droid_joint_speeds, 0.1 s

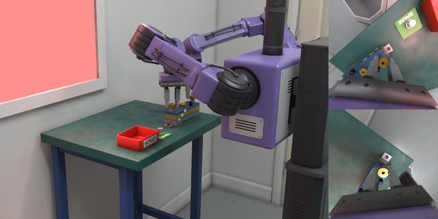R joints 132 47 49 112 -41 -87 -59, 468 -207 90, 0 0 -100, -69 -72 0, 29. L joints 116 7 69 87 -37 -90 55, 462 -52 89, 0 0 -100, 69 72 0, 29. Torso joints 638. Base. Camera -454 1236 538, 57 -77 -29, -80 -60 1

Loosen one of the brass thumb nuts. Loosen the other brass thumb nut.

[-0.33, 0.07, 0.38, -0.03, -0.07, -0.33, -2.00, 1.00, 0.41, -0.23, -0.47, -0.01, 0.41, 0.42, 1.84, 1.00, 0.006, 0.000, 0.000, 0.00]
